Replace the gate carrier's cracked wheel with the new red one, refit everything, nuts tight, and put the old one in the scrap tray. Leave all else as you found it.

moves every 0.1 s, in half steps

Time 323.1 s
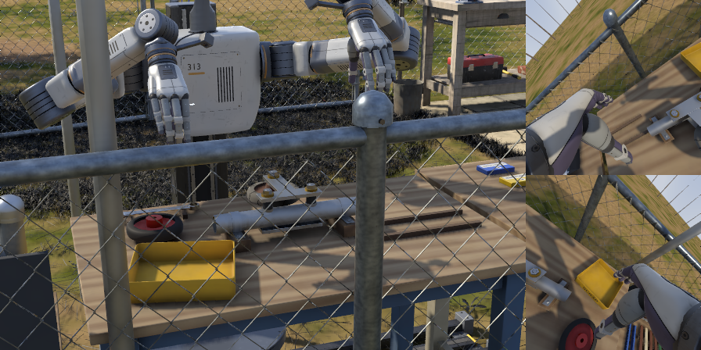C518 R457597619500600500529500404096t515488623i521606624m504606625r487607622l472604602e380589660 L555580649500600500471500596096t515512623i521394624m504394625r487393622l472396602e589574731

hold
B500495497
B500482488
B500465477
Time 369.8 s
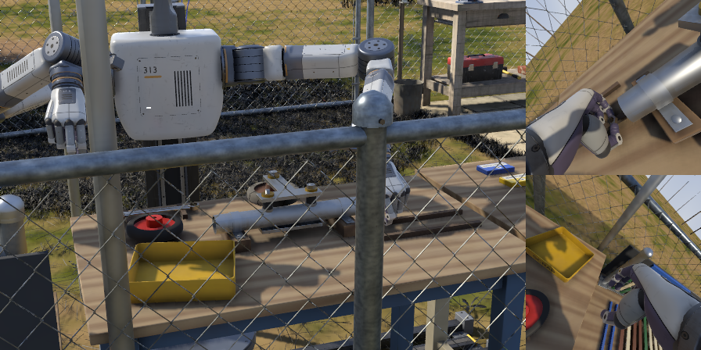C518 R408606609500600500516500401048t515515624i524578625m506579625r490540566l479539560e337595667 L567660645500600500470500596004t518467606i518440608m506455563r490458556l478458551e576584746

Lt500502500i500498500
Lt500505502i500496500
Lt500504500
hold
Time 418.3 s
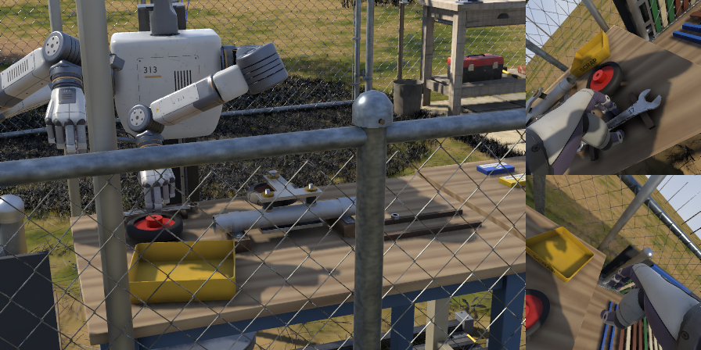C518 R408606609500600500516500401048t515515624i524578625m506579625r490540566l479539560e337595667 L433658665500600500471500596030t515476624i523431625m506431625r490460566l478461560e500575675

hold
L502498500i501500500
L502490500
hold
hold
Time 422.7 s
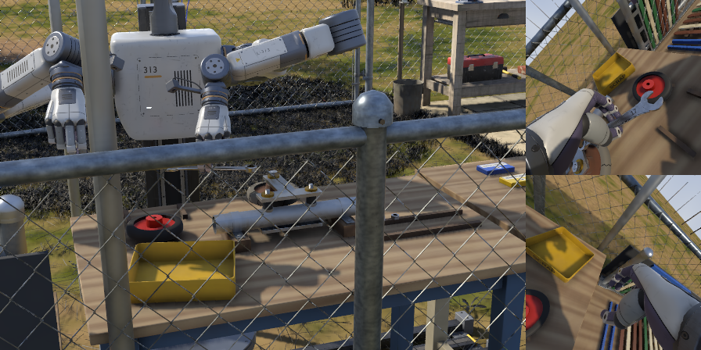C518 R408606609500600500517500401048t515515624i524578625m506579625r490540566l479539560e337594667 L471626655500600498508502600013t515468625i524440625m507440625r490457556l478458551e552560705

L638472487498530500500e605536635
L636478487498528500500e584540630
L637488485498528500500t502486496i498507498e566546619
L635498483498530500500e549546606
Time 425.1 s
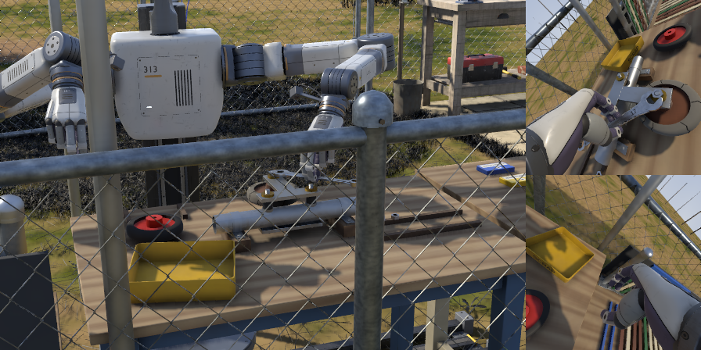C518 R408606609500600500516500401048t515515624i524578625m506579625r490540566l479539560e337594667 L528632650498600495545505589013t515468625i523440625m507440625r490457556l478458551e576579747

hold
hold
L500498500m499506498
hold
L496498500t503480493i499510497m499509497
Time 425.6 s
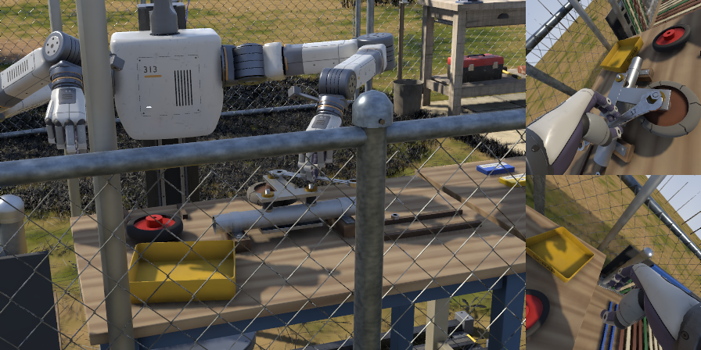C518 R408606609500600500516500401048t515515624i524578625m506579625r490540566l479539560e337594667 L527632650498600495545505589013t515468625i523440626m506440626r490457556l478458551e576579747

L488498503t503478492i499511496m500510496
L486500503t503477492i498512496m500511496
L488500503
L494500504500496500500
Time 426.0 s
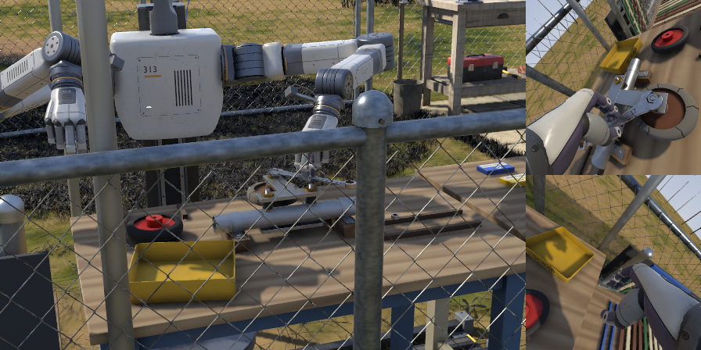C518 R408606609500600500516500401048t515515624i524578625m506579625r490540566l479539560e337594667 L525632651498600495545505589012t515468624i523440626m507440626r490457556l478458551e576579747

L500498506500490500500m499511495
L504498510500484502500
L505498514500482500500
L505500516500480500500
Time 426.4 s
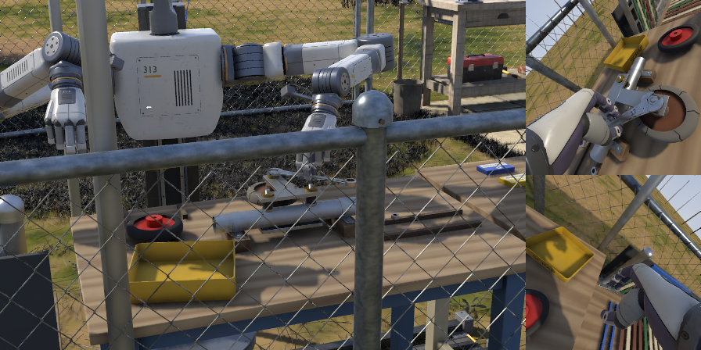C518 R408606608500600500516500401048t515515624i524578625m506579625r490540566l479539560e337594667 L526632652498600495536506593012t515466624i523439626m507438627r490457556l478458551e576580749

L507502518502480500500
L507502522502478500500t504481493i498514495m498515493
L507500524500476500500
L505500526500474500500
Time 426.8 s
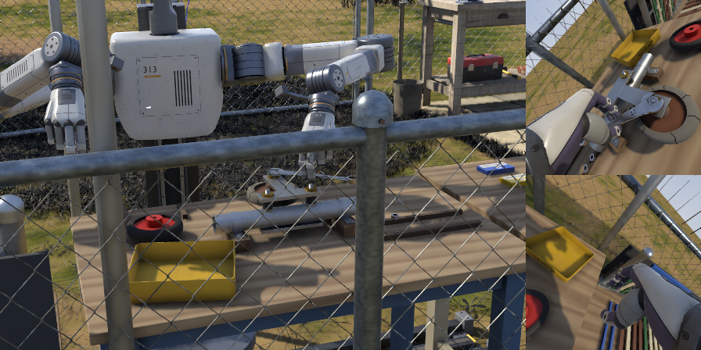C518 R408606608500600500516500401048t515515624i524578625m506579625r490540566l479539560e337594667 L526632654499600494524506597012t514465624i524439626m506437627r490457556l478458551e576581751

L505500526502474500500
L505500528502470500500
L503500530502466500500
L502500532500464500500
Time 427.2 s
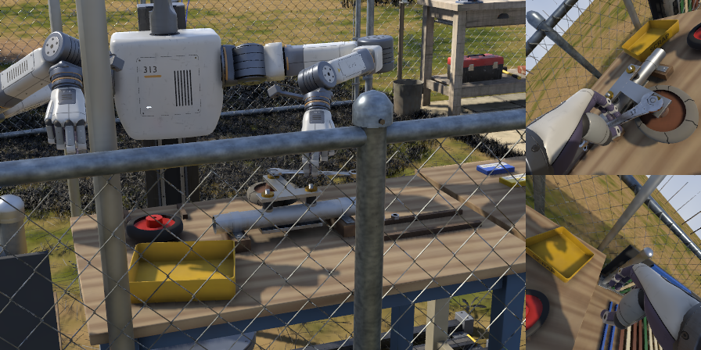C518 R408606608500600500516500401048t515515624i524578625m506579625r490540566l479539560e337594667 L527632659500600494503506600012t515466624i524439626m506438626r490457556l478458551e577582754

L499502530500464500500
L497502530500464500500e498494500
L495500526502464500500
L495498526502464500500t504478492m500512495
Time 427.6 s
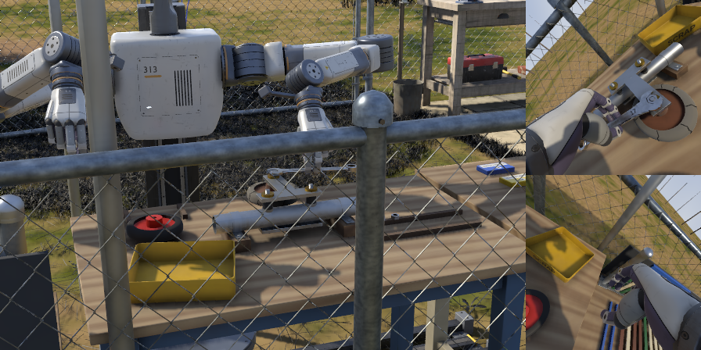C518 R408606609500600500516500401048t515515624i524578625m506579625r490540566l479539560e337594667 L527632665501600495479505598012t515467624i523440626m506440626r490457556l478458551e577581755

L493498524502466500500
L493500520500472498500
hold
hold
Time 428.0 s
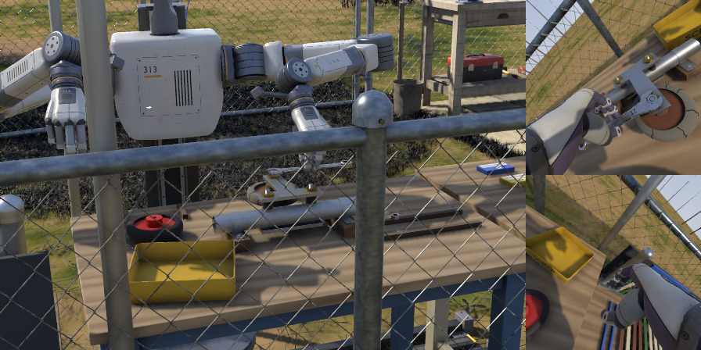C518 R408606609500600500516500401048t515515624i524578625m506579625r490540566l479539560e337594667 L526632668502600495464506593012t516467624i523440626m507440626r490457556l478458551e576580752

hold
L508498506t503479493i498512496m499511495
L517498513t503481493i499511496m499510495
L523496517t503483494i499510496
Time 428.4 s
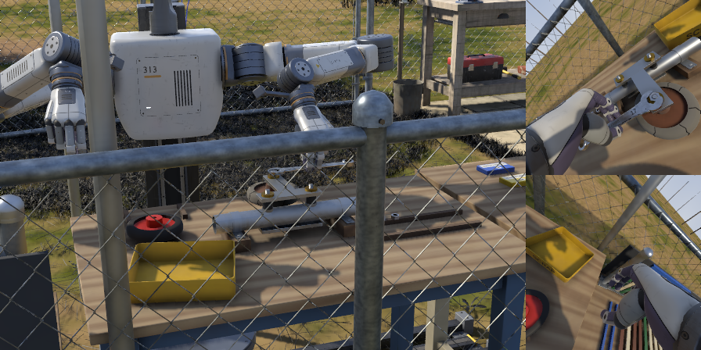C518 R408606608500600500516500401048t515515624i524578625m506579625r490540566l479539560e337594667 L528632670502600495464506593012t516468625i524440626m506440626r490457556l478458551e577581754

L521488517t503484495m499509496
L508466508t502484495i498509497m500508497
L484446495i498508497m500507497
L441450473502500502500t502484495
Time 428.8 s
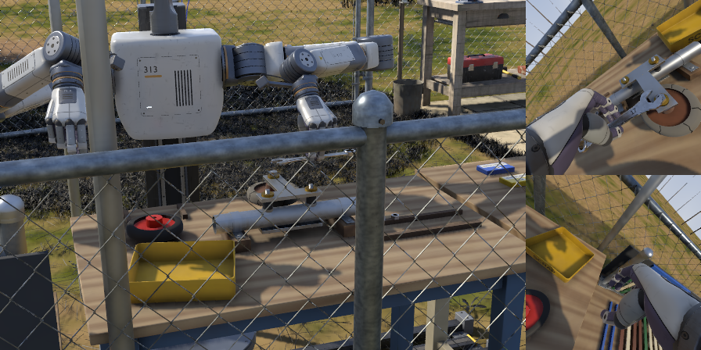C518 R408606609500600500516500401048t515515624i524578625m506579625r490540566l479539560e337594667 L528625670502600495464506593013t516468625i524440625m507440626r490457556l478458551e577581757

L402470453e478430373
L379486442504502500500e460418346
L373490440t501485495e442424343
L373494448502502500500e427438353
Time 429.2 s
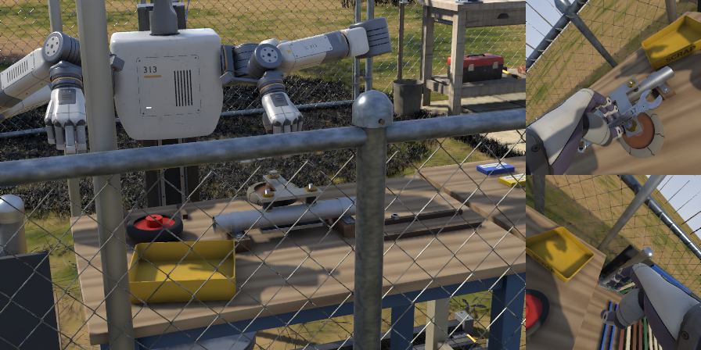C518 R408606608500600500516500401048t515515624i524578625m506579625r490540566l479539560e337594667 L505622660502600497465504594013t516468625i524440625m507441625r490457556l478458551e570568731

L370500458502502502500i499508498e415452362
L368512472502504502500e408466374
L365524487e400478381
L366534501e394490389
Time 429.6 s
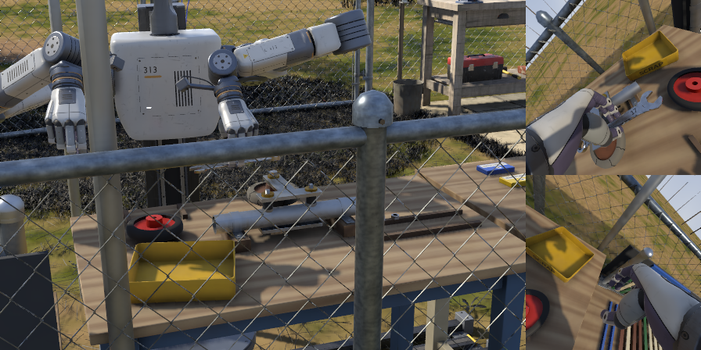C518 R408606608500600500516500401048t515515624i524578625m506579625r490540566l479539560e337594667 L480625655501600498466502594013t516468625i524440626m507440626r490457556l478458551e552560706

L368538510502502502500e387500399
L369542514e381508408
L373544514502502502500e378516420
L377544514e376522430
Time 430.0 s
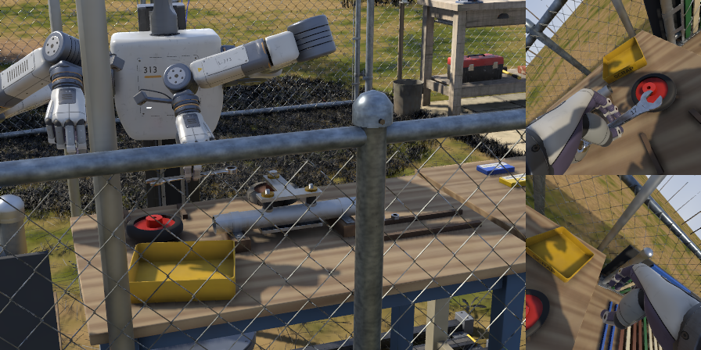C518 R408606609500600500516500401048t515515624i524578625m506579625r490540566l479539560e337594667 L458632657501600499467501594013t516468625i524440626m507440625r490457556l478458551e529561687

L383548516502502502500e381530442
L405554519e398532457
L429562523
L453566524500502500500
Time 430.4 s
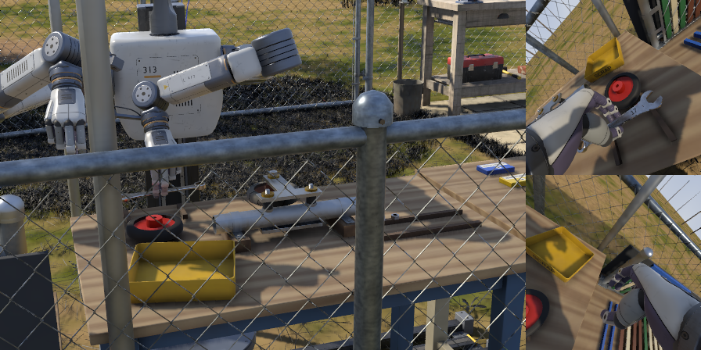C518 R408606609500600500516500401048t515515624i524578625m506579625r490540566l479539560e337594667 L437644662500600500468500595013t516468625i524440626m507440625r490457556l478458551e509567678

L463566524
L475554517
L485538511
L494524506
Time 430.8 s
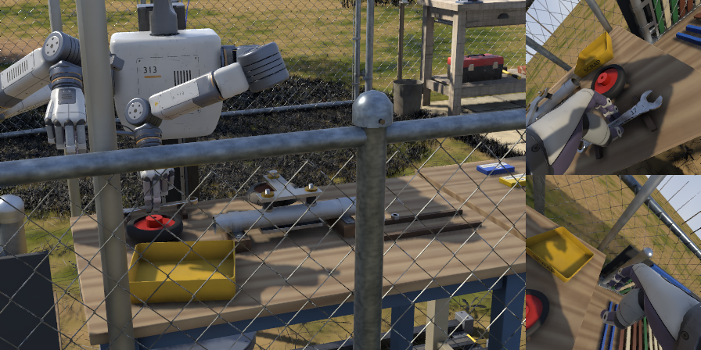C518 R408606608500600500516500401048t515515624i524578625m506579625r490540566l479539560e337594667 L433654665500600500469500595013t516468625i524440626m507440625r490457556l478458551e501575675

L500518504
L502512502
Lt500485496i498508497m499506498
hold
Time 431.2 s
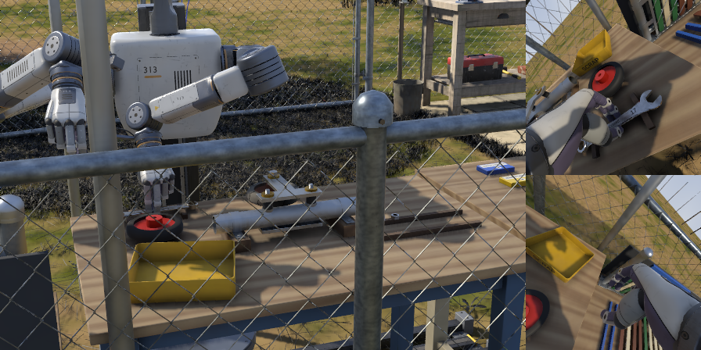C518 R408606609500600500516500401048t515515624i524578625m506579625r490540566l479539560e337594667 L433656665500600500469500595013t516468625i524440626m507440626r490457556l478458551e501577675

hold
L500500500t501493498i500504499m500503499
Lt501500500i501500500m501500500
Lt501502500i500498500m500498500
Lt500504500i500496500m500496500
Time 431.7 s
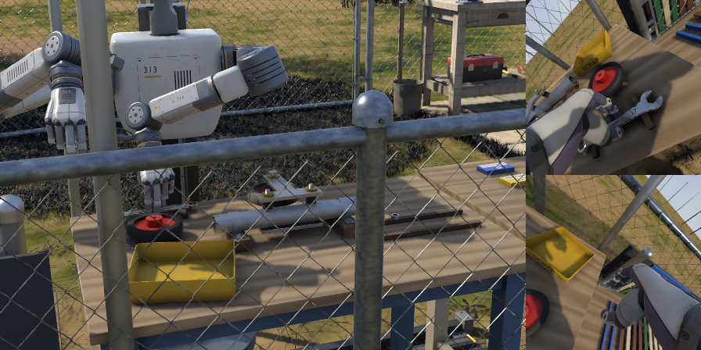C518 R408606609500600500516500401048t515515624i524578625m506579625r490540566l479539560e337594667 L433656665500600500469500595016t516470625i524439626m507439626r490457556l478458551e501577675

Lt500509499i500489499m500489499r500501502l500501501
Lt499509499m500491499r500504504l501503503
Lt499504500i500494500r500501505l500501504
Lr500501503l500501503
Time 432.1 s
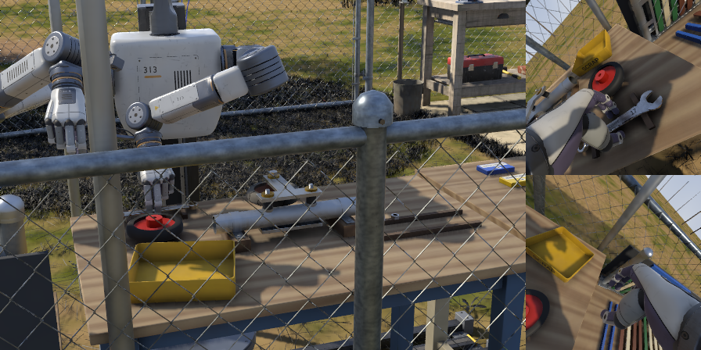C518 R408606609500600500516500401048t515515624i524578625m506579625r490540566l479539560e337594667 L433656665500600500469500595033t516478624i524430625m506430625r490459559l478460553e501577675

L500492500r500499505l500499504
L500476500t500499500l501501504
L500456500l501501504e506468506
L500440500r500500502e510460508
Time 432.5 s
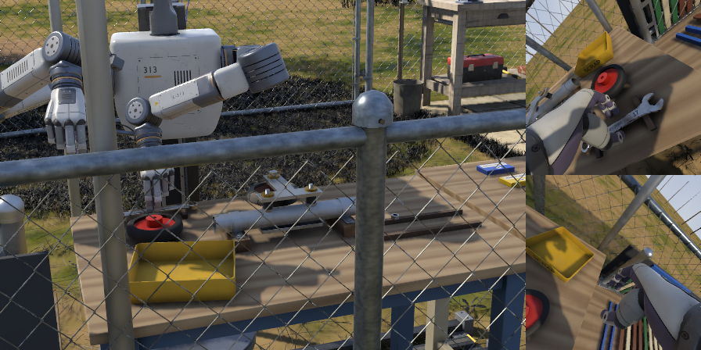C518 R408606608500600500516500401048t515515624i524578625m506579625r490540566l479539560e337594667 L433652665500600500469500595033t515477625i524429626m506429625r490459564l479461558e501574675

L500438500e508458510
L500448500r500501501
L500464500r500501501
hold
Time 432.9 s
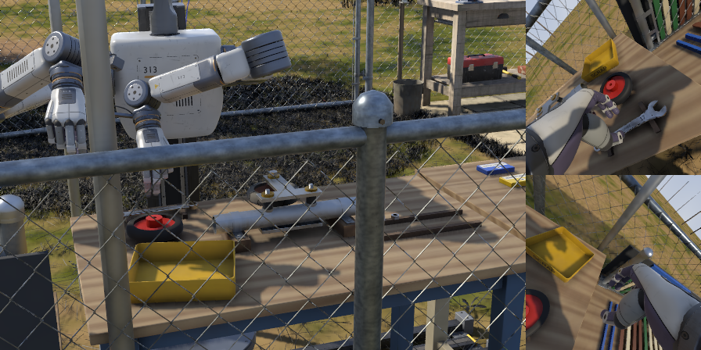C518 R408606609500600500516500401048t515515624i524578625m506579625r490540566l479539560e337594667 L433642665500600500469500595033t515477625i524429626m506429625r490459566l479461559e503567677

hold
L500500500
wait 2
Lt500504501i499495501m500504498
Lt499514502i497483502m499517487
Lt500526500i495474500m499526469
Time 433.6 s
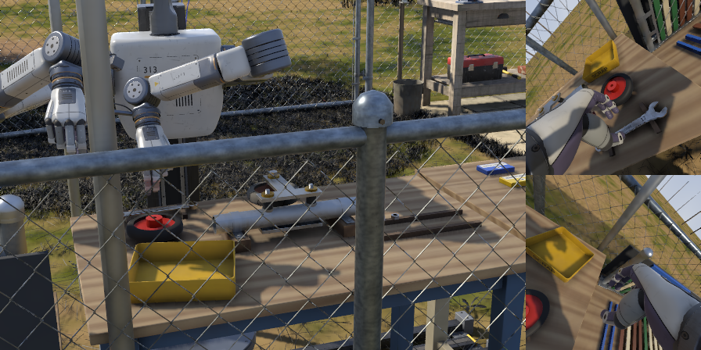C518 R408606609500600500516500401048t515515624i524578625m506579625r490540566l479539560e337594667 L433641665500600500469500595037t515481626i523423627m506435621r490460566l479461559e503567677

Lt500530498i493473498m500523460
Lt501523497i494481496m501510468
Lm501502480
Lt500504499m500500491
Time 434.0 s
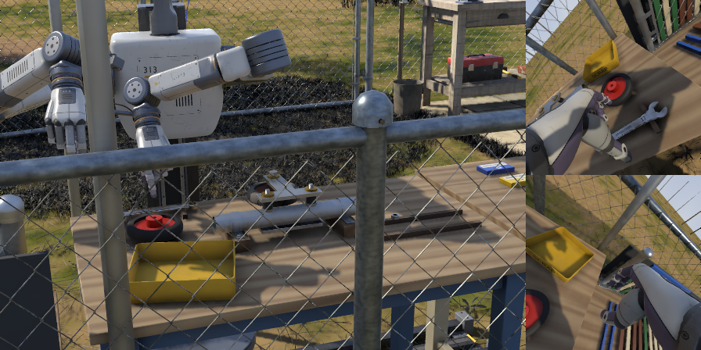C518 R408606609500600500516500401048t515515624i524578625m506579625r490540566l479539560e337594667 L433641665500600500469500595070t515512623i516396624m506457579r490460566l479461559e503567677

Lm500500495
hold
L504498500500502500500t500495502i500510502
L524488495500512500500t500488501i500518497
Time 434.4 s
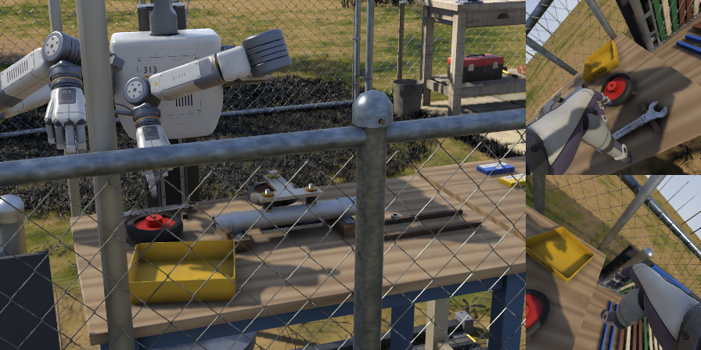C518 R408606609500600500516500401048t515515624i524578625m506579625r490540566l479539560e337594667 L433641665500600500470500595067t515510624i515400625m506457574r490460566l479461559e503567677

L550474490500526500500t500488501
L575462484500538500500t500488500i500513487
L589454484500546500500i501512485e641474557
L595450481500550500500i501511488e652476577
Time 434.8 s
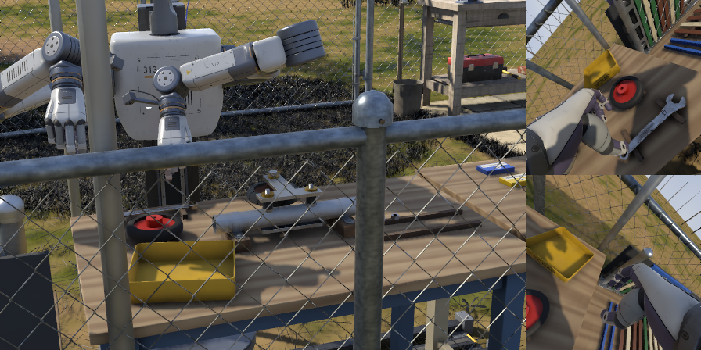C518 R408606609500600500517500401048t515515624i524578625m506579625r490540566l479539560e337594667 L448633662500600500495500600042t515496624i516422610m506457574r490460566l479461559e523563683

L593450481500550502500t500495494i501510495e647486591
L597454481500552500500t501489486i501509499e641500603
L595460485500554500500t501489483i501505500e627512608
L578472490500564500500t501490487i501505500e603522599
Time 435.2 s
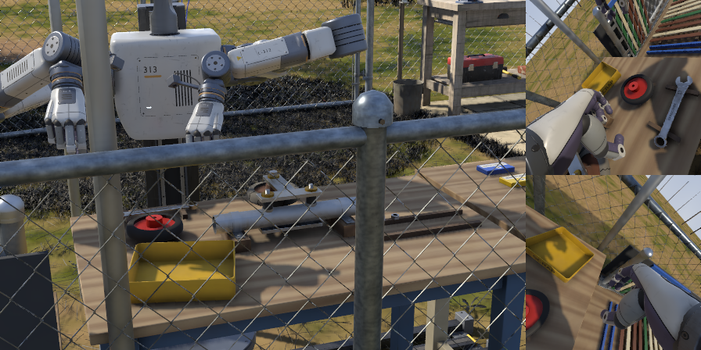C518 R408606609500600500516500401048t515515624i524578625m506579625r490540566l479539560e337594667 L464626659500600500525500597027t516486613i517431608m506457574r490460566l479461559e550562702

L556484495500576500500t500491494i500504500e576526582
L538494496500582500500t501490498
L532494494498582500500t500498499i500501499
L532496496500582500500i500501500
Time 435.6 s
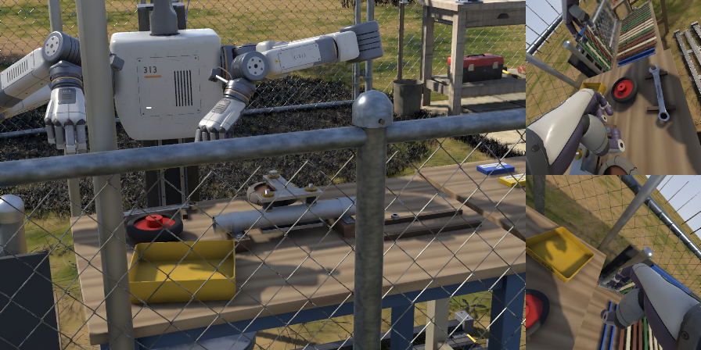C518 R408606609500600500516500401048t515515624i524578625m506579625r490540566l479539560e337594667 L473623658500600500573500568016t517477606i517434607m506457574r490460566l479461559e562568715

L532496498500584500500t500498500e518568505
L534498500500588500500e510578492
L538500500500594500500
L540500500500600500500
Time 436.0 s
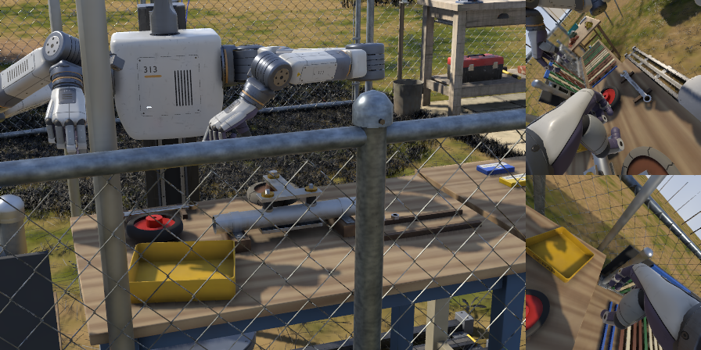C518 R408606609500600500516500401048t515515624i524578625m506579625r490540566l479539560e337594667 L480623658500600500599500516013t517474606i517434608m506457574r490460566l479461559e564580715

L538500500500600500500t501498499i501504498m500500499r500500499
L536500500500600500500t501497500i500501500m500499500r499500500e466514450
L538500500500602500500t500498499i500502499r500500499e461506448
L540500500500602498500t500499501i500498501m500500501r500500501e457490448
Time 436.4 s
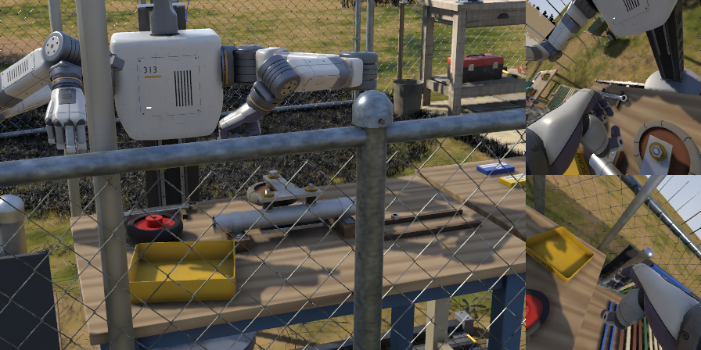C518 R408606609500600500516500401048t515515624i524578625m506579625r490540566l479539560e337595667 L488623658499600500588501452010t517472606i518436607m506456574r490460565l479461559e559584706

L540500500500602498500i500499500e453490446
L540500500500600498500e454490450
L538500502500602498500e458476460
L540502502498602498500e460450468
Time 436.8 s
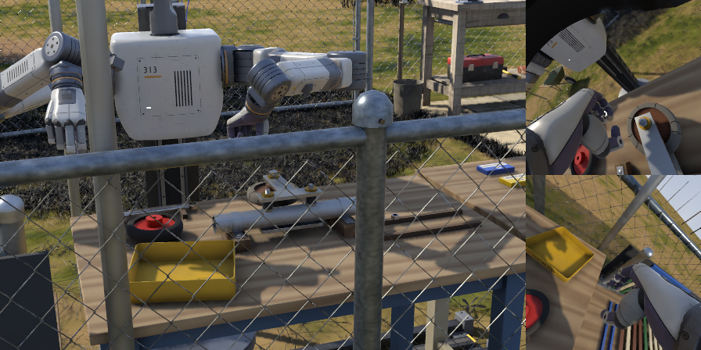C518 R408606609500600500516500401048t515515624i524578625m506579625r490540566l479539560e337595667 L495623658498600500539501408010t517471607i518435608m506457575r490460566l479461559e551582698

L540504504498608496500e463420480
L540510508498612496500e463406490
L537514512500608496500e466406498
L533518512500596498500e478434503
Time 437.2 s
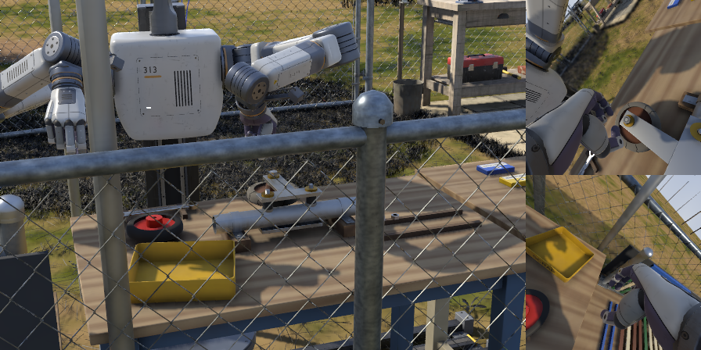C518 R408606609500600500516500401048t515515624i524578625m506579625r490540566l479539560e337594667 L502625660499600500478500402011t517471607i518435608m506457575r490460566l479461559e545566695

L522524509500566498500e492474502
L514534505500534500500e502504500
L508538502
L504538500500502500500
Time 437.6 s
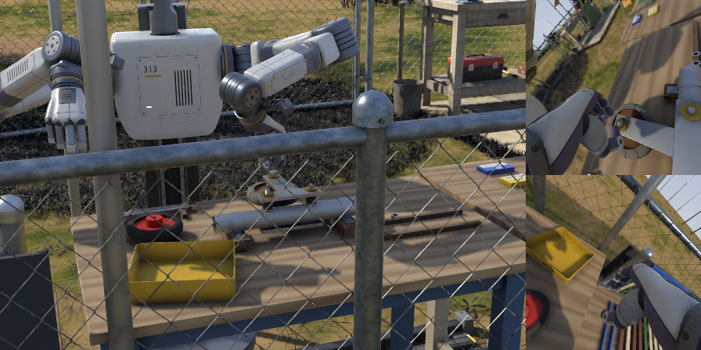C518 R408606609500600500516500401048t515515624i524578625m506579625r490540566l479539560e337594667 L505631661500600500450500414011t517471607i518435608m506457575r490460566l479461559e544564696

L500534500
L498528500
hold
hold
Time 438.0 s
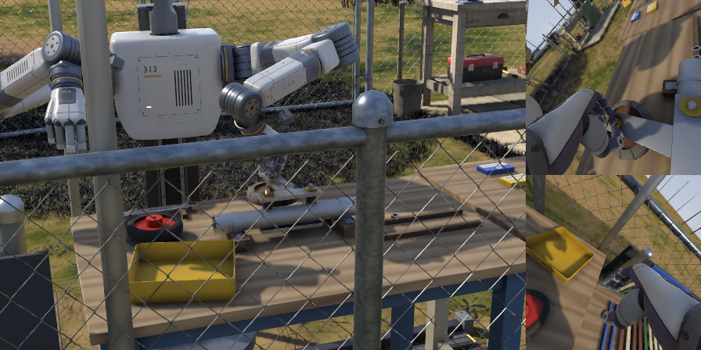C518 R408606609500600500516500401048t515515624i524578625m506579625r490540566l479539560e337594667 L505636661500600500450500414011t517471607i518435608m506457575r490460566l479461559e544567695

L500500500
L500500500
hold
L500500500500498500500t500495499i500505500
L500500498500494500500
L500500498500494500500
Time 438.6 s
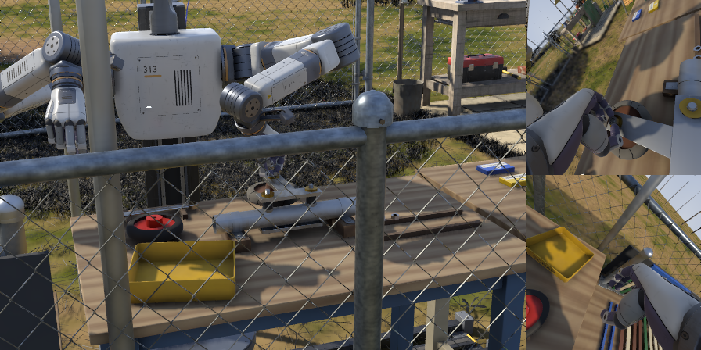C518 R408606609500600500516500401048t515515624i524578625m506579625r490540566l479539560e337594667 L505636661500600500452500412006t517468606i518439608m506457575r490460566l479461559e544567695

L500500500500496500500t500502500i500505500
L500500500500494500500t500500499i500502499m500500499r500500499
L500500500500490500500t501497498i501504497m500500497r500500497l500499498
L500500498500462500500t501493497i501505496l501500497e504502504
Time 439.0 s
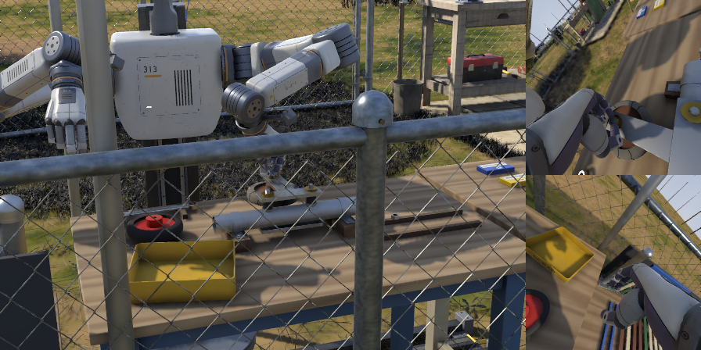C518 R408606609500600500516500401048t515515624i524578625m506579625r490540566l479539560e337594667 L505636661500600500456500410005t517468606i518440607m506457573r490460565l479461558e544567695

L500500498500420500500m500500497r500500497l501500497
L500500496500382500500t500494498i501507497m500500497r500500497l501499498e533510526
L502500496500370500500m500500497r500500497l501500498
L502500498500366500500m500500497r500500497l500500498e557506555
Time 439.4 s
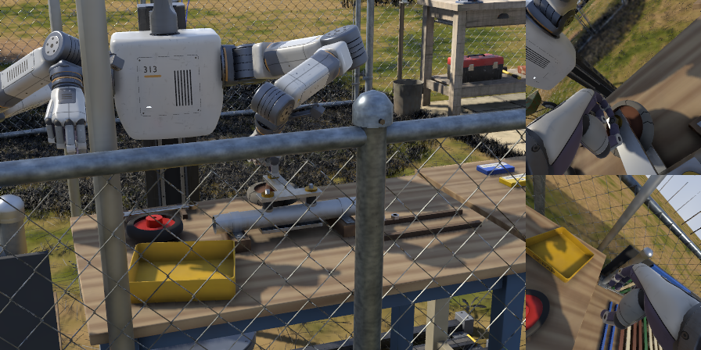C518 R408606609500600500516500401048t515515624i524578625m506579625r490540566l479539560e337594667 L505636660501600500528500404004t517467606i518439608m506457569r490460561l479460555e549569699

L502500498500366502500m500500497r500500497l500500498
L502500498500364502500e568502585
L504500498498366502500m500500497r500499497l500499498
L504502498500366500500
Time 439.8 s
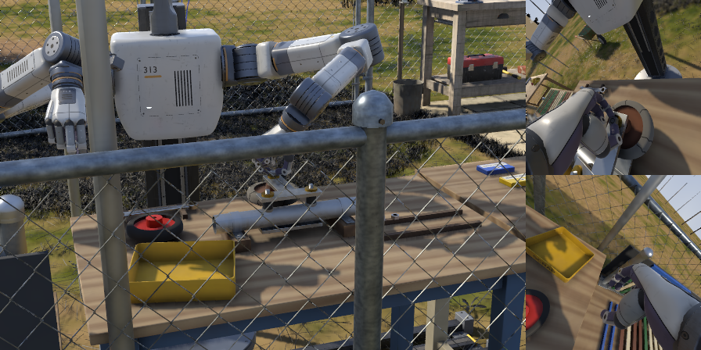C518 R408606609500600500516500401048t515515624i524578625m506579625r490540566l479539560e337594667 L505636660500600500592500462004t517467606i518439608m506457566r490460558l479460553e562570714

L504502500500366500500
L504500500500372500500t501495498m500499498r500499499l500499499
L504500500498388500500
L504500500498400500500
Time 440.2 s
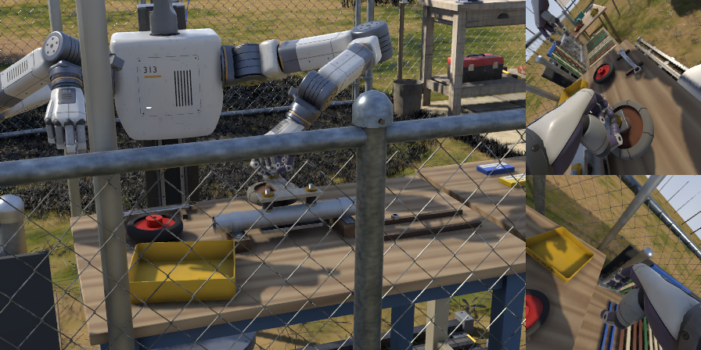C518 R408606609500600500516500401048t515515624i524578625m506579625r490540566l479539560e337594667 L506636660500600501591499540005t518467606i518439608m506456563r490459557l478459552e571571732

L502500502498412500500m500499499r499499499l500499499e508478548
L502500502498418500500e504482534
L502502502498424500500e505500524
L502502502500424500500e509524514
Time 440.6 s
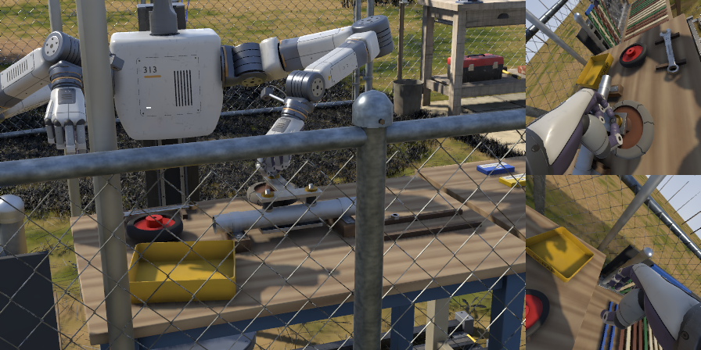C518 R408606609500600500516500401048t515515624i524578625m506579625r490540566l479539560e337594667 L506636660500600500563500578005t518467606i518439608m506455563r490458556l478458551e573568740

L502502502500420500500e508536500
L502502502500414500500e501534480
L502502502500410500500
L500502502500400500500
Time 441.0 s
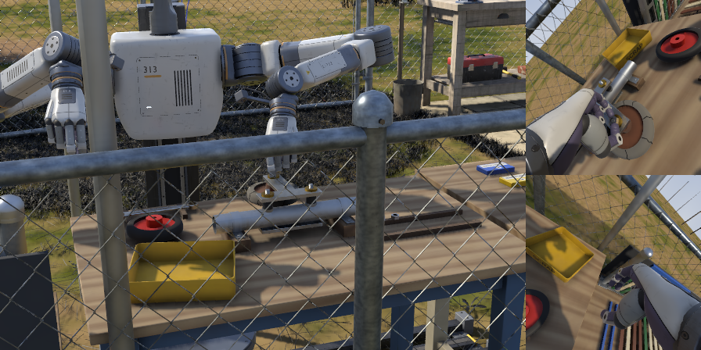C518 R408606609500600500516500401048t515515624i524578625m506579625r490540566l479539560e337594667 L506636660500600500505500600005t518467606i518439608m506455563r490458556l478458551e573574737

L500502502500390500500e466472410
L500502502500380500500
L500500502500372500500e428464375
L498500502502368500500
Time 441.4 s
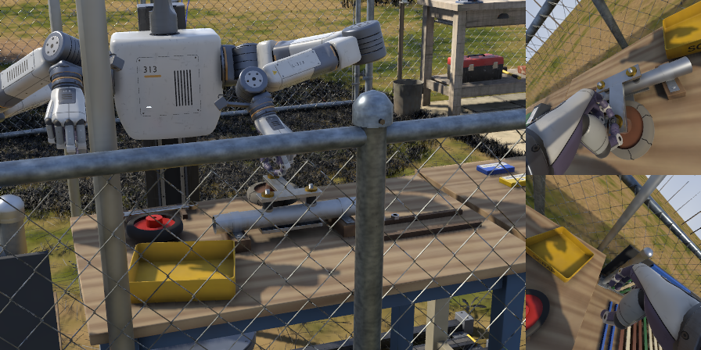C518 R408606609500600500516500401048t515515624i524578625m506579625r490540566l479539560e337594667 L506635661500600500440500580005t518468606i518440608m506455563r490458556l478458551e564568718

L498502502502366500500e411470390
L496502502502364500500e410454410
L496502502502366500500e409436432
L498500500502400500500e432452457
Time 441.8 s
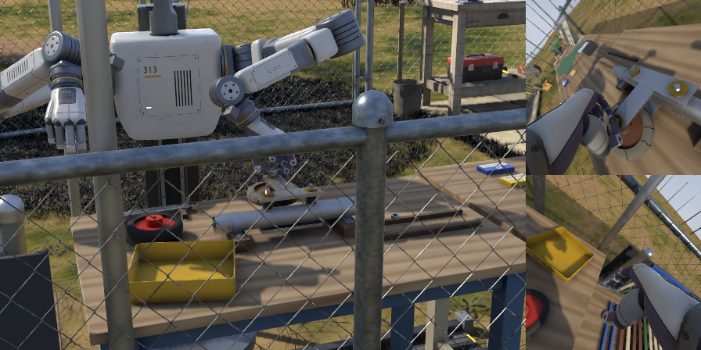C518 R408606609500600500516500401048t515515624i524578625m506579625r490540566l479539560e337594667 L506635661500600499400500495005t518468606i518440608m506455563r490458556l478458551e548560700

L498500500502448500500
hold
hold
hold
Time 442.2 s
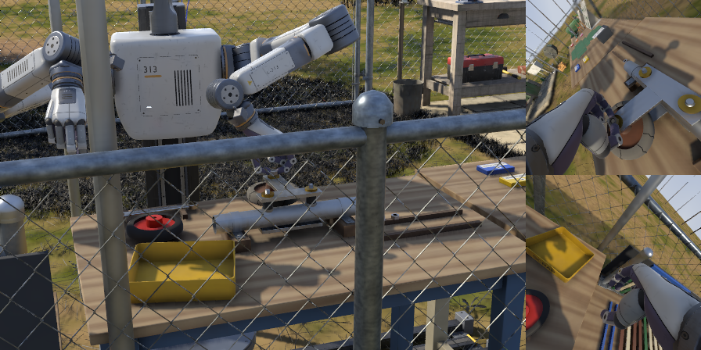C518 R408606609500600500516500401048t515515624i524578625m506579625r490540566l479539560e337594667 L506635661500600500402500482005t518468606i518440608m506455563r490458556l478458551e543557698

L500502500500506500500t500496498i501505498r500499500
L500502500500518500500t500499500i500501500r500499500
L502502500500558500500t500502500i500499500r500501500
L504502500500600500500t500505502i500496500r500501500e544492546
